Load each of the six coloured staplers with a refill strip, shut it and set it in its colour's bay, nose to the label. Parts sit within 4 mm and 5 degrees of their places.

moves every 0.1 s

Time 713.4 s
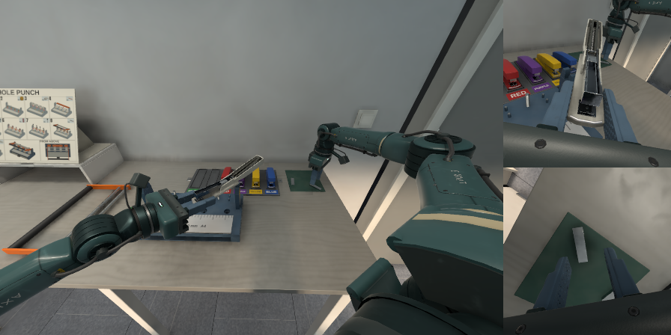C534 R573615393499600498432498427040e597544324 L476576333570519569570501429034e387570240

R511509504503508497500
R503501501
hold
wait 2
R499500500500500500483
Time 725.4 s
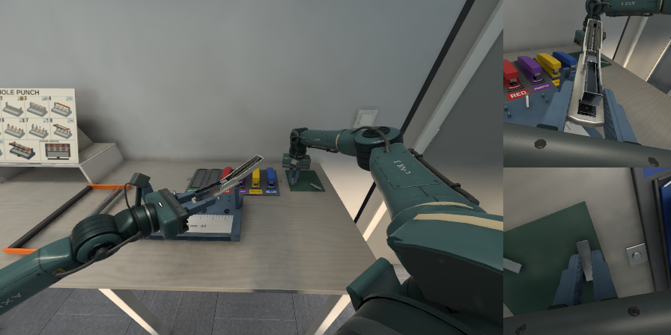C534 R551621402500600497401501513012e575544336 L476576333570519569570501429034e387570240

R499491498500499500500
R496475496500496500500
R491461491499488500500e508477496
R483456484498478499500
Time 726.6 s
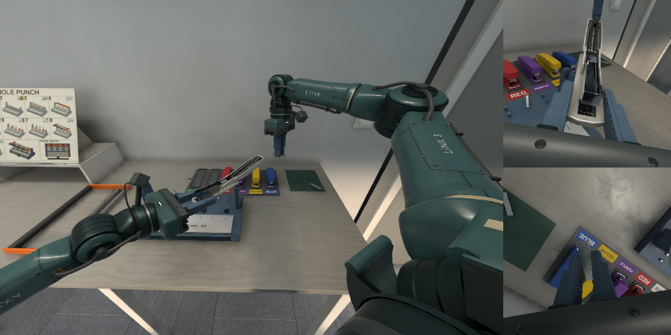C534 R527572379506599489438495422012e577523332 L476575333570519569570501429034e387570240

R472462473495468502500e485481500
R469467471495468502500
R466475468495468503500
R463484465494468503500
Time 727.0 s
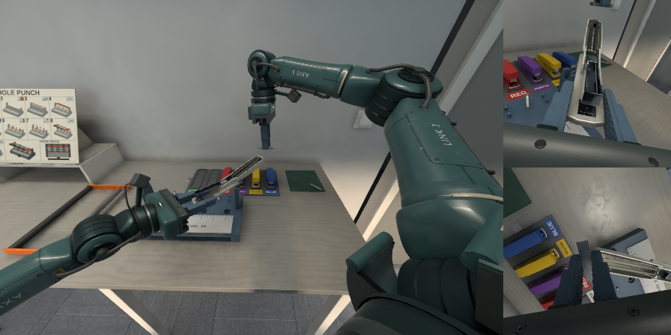C534 R513560367508599485481487403012e571517332 L476576333570519569570501429034e387571240

R461492464494468503500
R460498463494469504500
R459502462494469505500e475497503
R460504462494470505500
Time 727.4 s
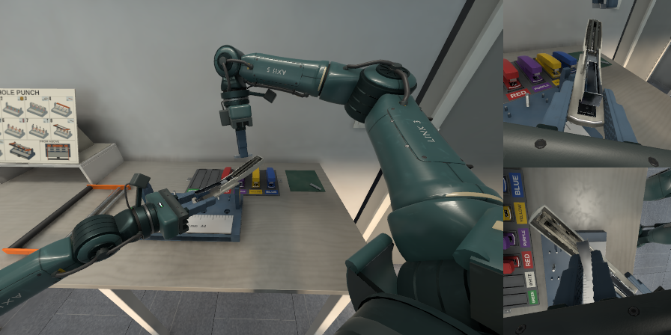C534 R496559351511598481527479406012e561516333 L476576333570519569570501429034e387570240

R460506463494470505500
R460509464493470505500
R465513468494474504500
R473519476496481503500
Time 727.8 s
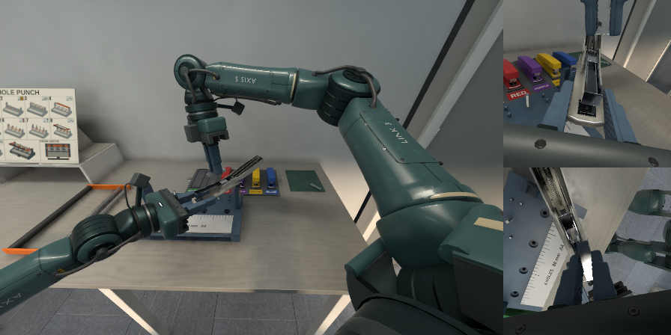C534 R480564336514597478563474427012e548517335 L476576333570519569570501429034e387570240

R484518485497489503500
R494510494498495502500
hold
hold
hold
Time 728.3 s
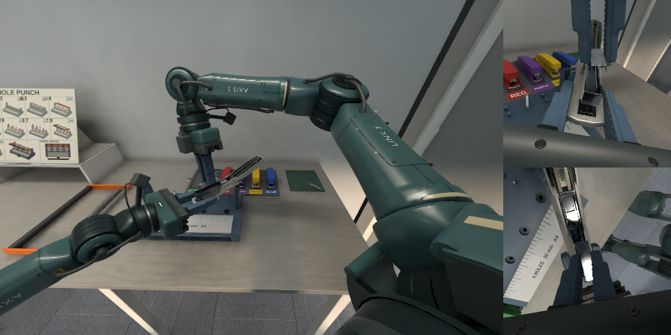C534 R477568334513596477569474432012e544520335 L476576333570519569570501429034e387570240

hold
R501504501500501500500
R502507501
R502508501
R501506500
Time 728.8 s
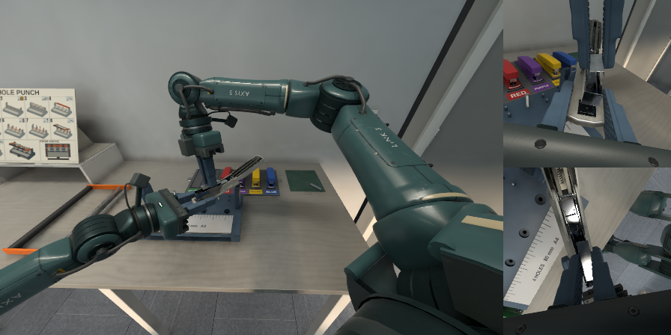C534 R478570334513596477569474432012e545521336 L476576333570519569570501429034e387570240

R500504500
R499503500
R498502502
R497502503501500501500
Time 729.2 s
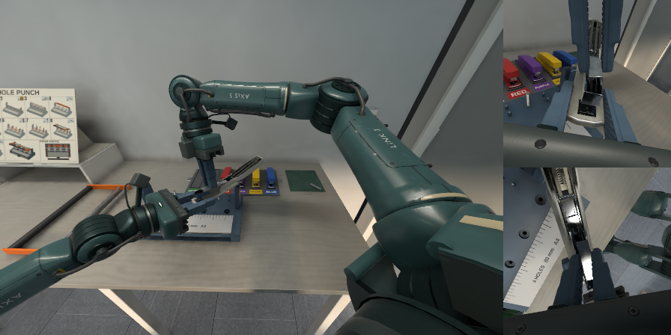C534 R478571334513596477569474432012e545522336 L476576333570520569570500429034e387571240

R498502502505501505500e509495499
R500502500510501510500
R500501500513502513500
R500502500512502512500
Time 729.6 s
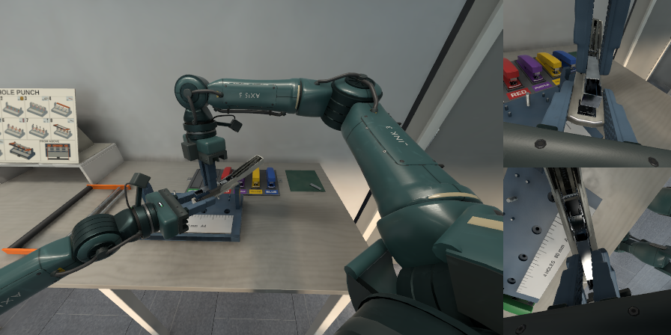C534 R477571334501599489570491429012e552520336 L476576333570520569570500429034e387570240

R500501500507501507500
R500501500503501503500
R500501500
hold
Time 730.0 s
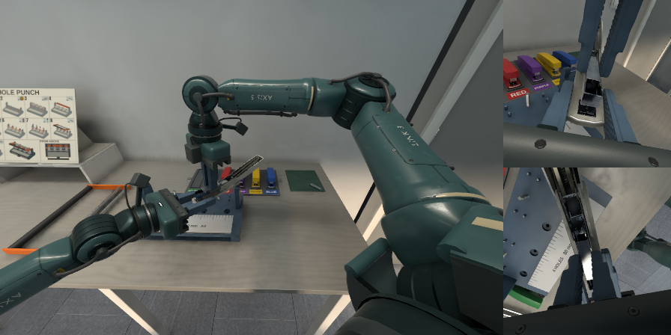C534 R477572334495600495569500428012e556520335 L476576333570520569570501429034e387570240

R500501500500500500500
hold
hold
R500501500500500500534
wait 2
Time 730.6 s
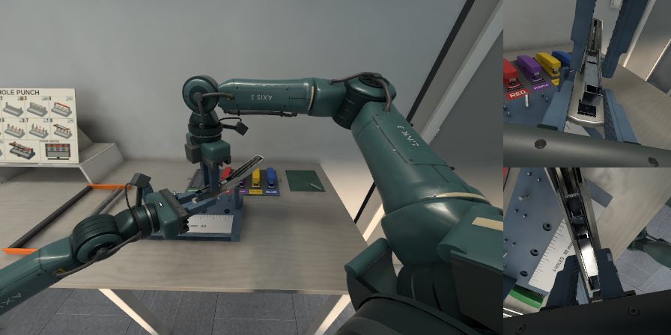C534 R477572334495600495569500428027e556520335 L476576333570519569570501428034e387570240

hold
hold
hold
hold
hold
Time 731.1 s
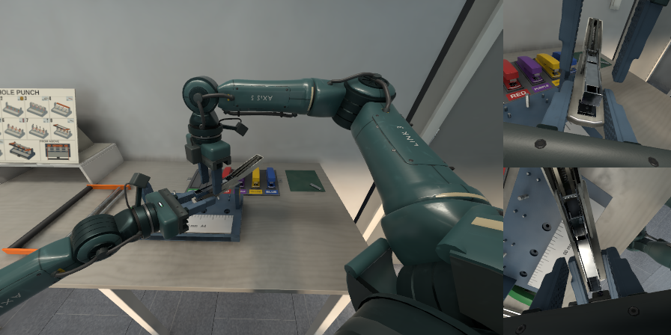C534 R477572334495600495569500428046e556520335 L476576333570519569570501429034e387570240

R504498504
R512495511501500499500
R521495520502500498500
R528500527502500498500
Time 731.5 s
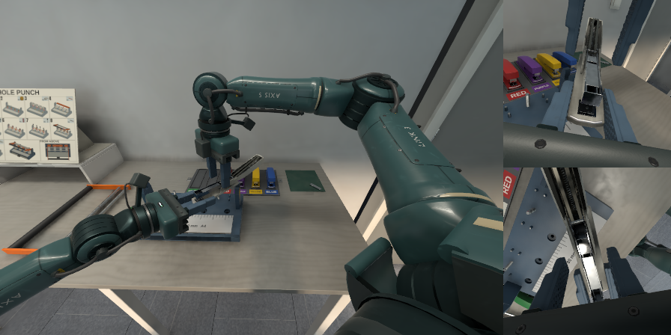C534 R484570340496600497569500428046e559520335 L476576333570519569570501429034e387570240

R531504531502500498500
R533506532502500497500
R531506530502500497500e520502496
R529506527502500498500e519503496
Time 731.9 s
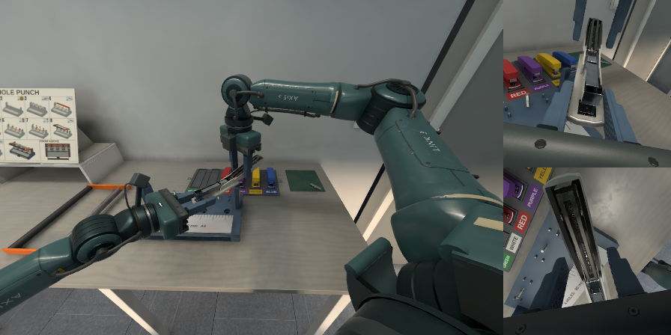C534 R497573353500600500570500428046e569522334 L476576333570519569570501429034e387570240

R524506524502500499500e516505497
R521507520
R514506514
R507503506
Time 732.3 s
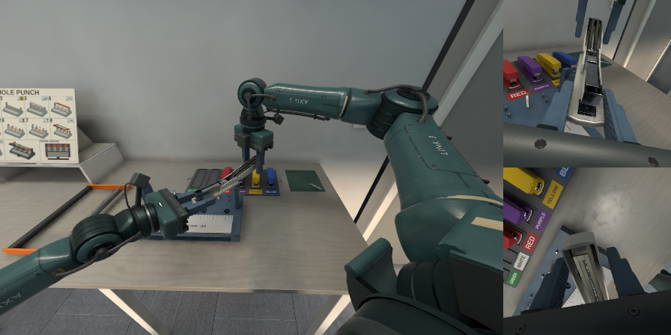C534 R505575361500600501570500428046e575525333 L476576333570519569570501429034e387570240

hold
hold
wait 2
R499498500500500500481
R498496500
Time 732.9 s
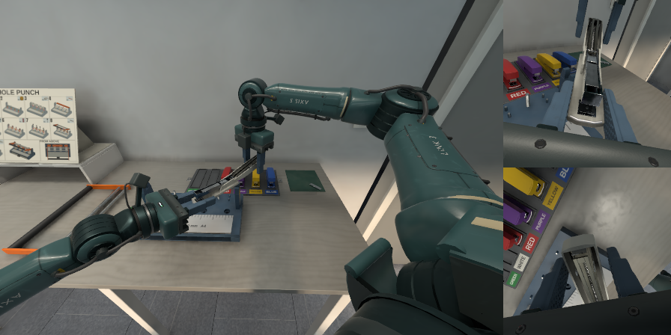C534 R505575361500600501570500428044e575525333 L476576333570519569570501429034e387570240

R498497500
R499498500
R499496500
R499492499
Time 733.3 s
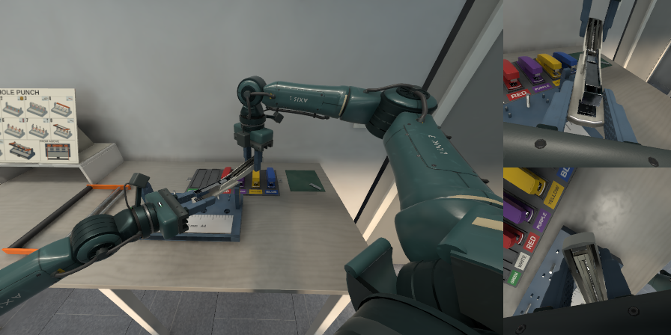C534 R505574361501600501570500428030e574524333 L476575333570519569570500429034e387571240

R497486497500500500496
R495482496
R493479493
R491479491
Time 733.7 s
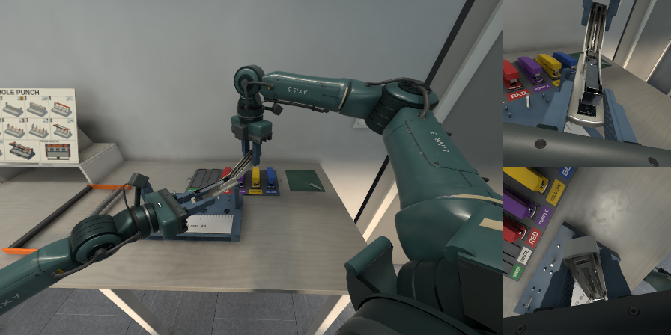C534 R503567359501600502570500429031e573522333 L476576333570519569570500429034e387570239

R488479489
R486481487
R484484484
R483487483500500501506
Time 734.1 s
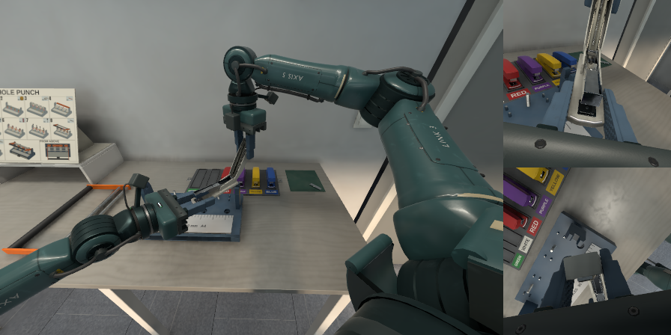C534 R498560355502600502570500428030e568518333 L475576332570519569570501429034e387570239

R482490482
R482494482e488491499
R481497481
R481500481
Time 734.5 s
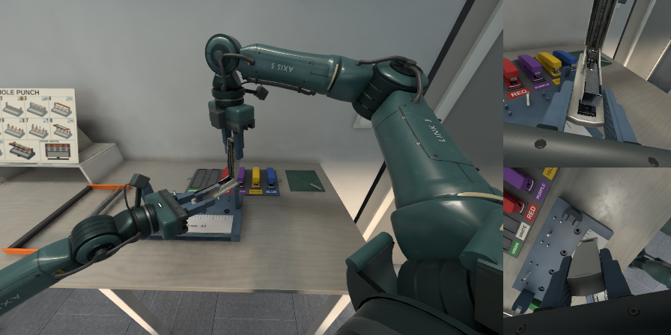C534 R491556348502600502570500429030e563514332 L476576332570520569570501429034e387570239

R480504481
R481507482
R482511483
R483514484
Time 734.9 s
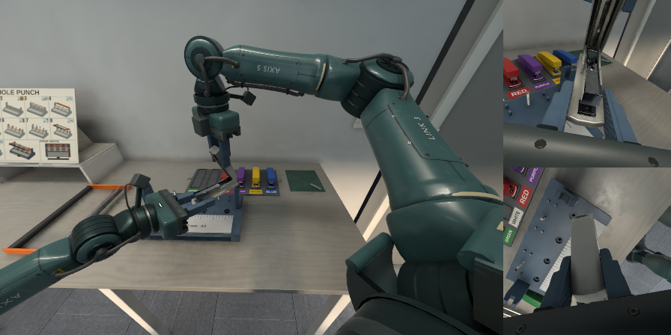C534 R484558340502600502570500429031e557513333 L476577333570521569570501429034e387570240

R484517485
R486519487
R489520489
R491520492
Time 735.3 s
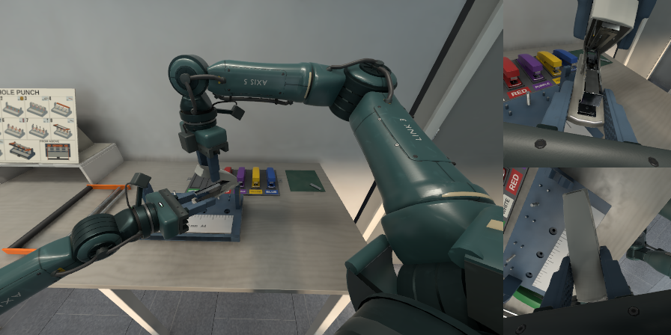C534 R478565335501600502570500429031e552515334 L476576333570521569570501429034e387570240

R494518495
R496515497
R498514498
R498512499
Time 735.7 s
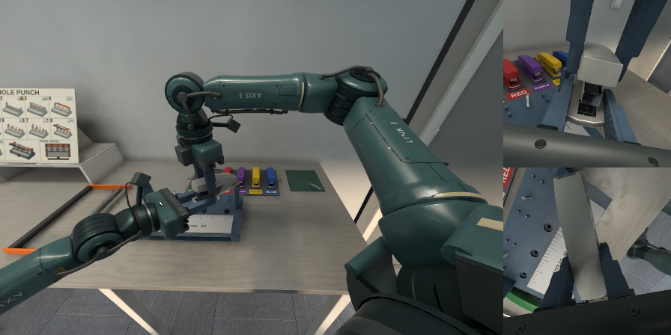C534 R476571332501600501570500429031e550517335 L476576333570520569570501429034e387570240

R499508500e501500500
hold
hold
R501502501500500500490 L500498499501500499514
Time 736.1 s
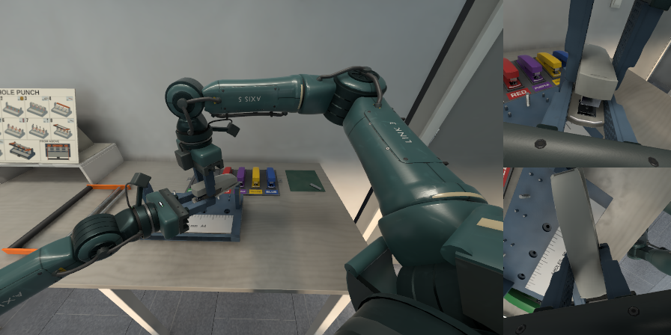C534 R475572332501600501570501429030e550517335 L476576333570520569570501429034e387570240

hold
L500499499
hold
R502499502 L497501498
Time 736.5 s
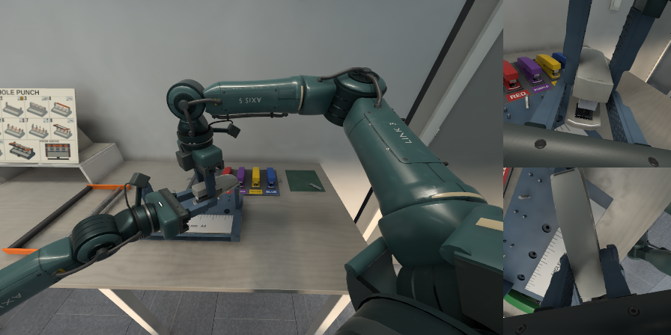C534 R475573332501600501570500429030e550517335 L476575333570519569570501429048e387571240

R510497510 L488498489
R519496519500499500500 L478495479499500501500
R527495527500497500500 L470494471e477474464
R531497531500495500500 L466493466500500500500e478474456
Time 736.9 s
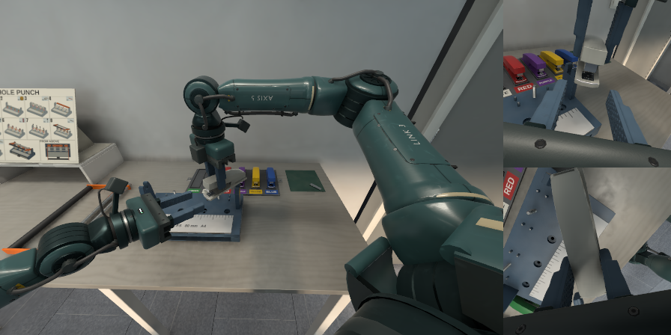C534 R483572340500600501572500430030e557519335 L468574325570520569570501429048e381565230

R535499534500492499500 L463492464
R537501535500490499500 L464493464500500499500
R538502537501489500500 L464493464
R539502536501489500500e526506495 L465493464501500499500
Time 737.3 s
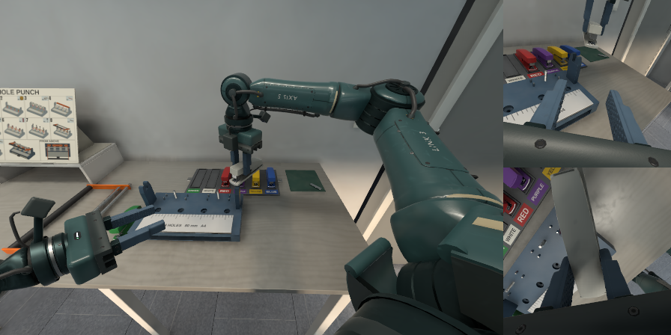C534 R498572355500600501581500441030e570523334 L452570310569519569571500429048e376563207

R539502536500489499500e524505494 L468493467
R538501536500488499500e519506495 L473495473501501499500
R538502537500488500500e516507496 L485497484
R538502537500489500500
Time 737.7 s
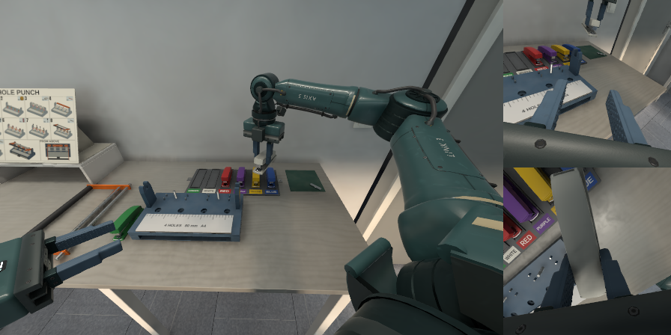C534 R515573370500600501589500455030e579526332 L441568298570518569570500429048e377561190

R538502537500489500500
R537502535501489500500
R534501532501489500500 L499500500
R529501527501491500500
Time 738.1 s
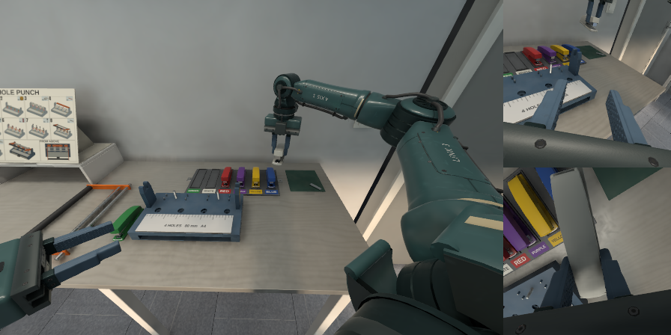C534 R530574385500600501595500470030e583529331 L441568298570518569570500429048e377561190

R517501517500495499500
R506500506500498499500
hold
hold
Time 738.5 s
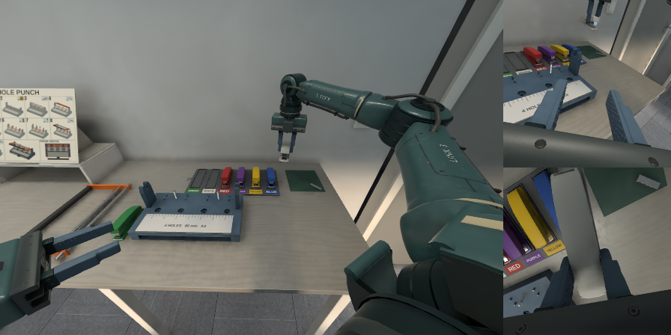C534 R535575389501600501597499475030e582529331 L441568298570518569570500429048e377561190

hold
hold
B501502502
B505507508
B512514516
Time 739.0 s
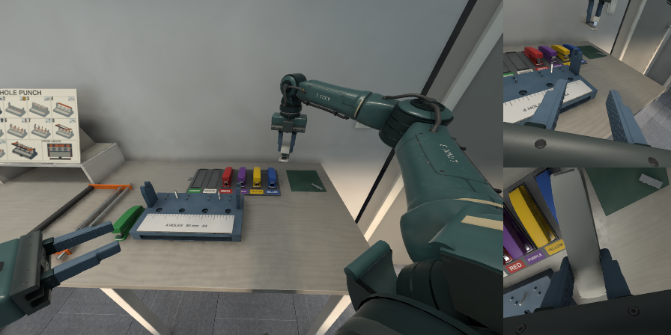C534 R535575389500600501597500475030e582529331 L441568298570518569570500429048e377562190

B518522524
B522528530
B524532535
B526534537
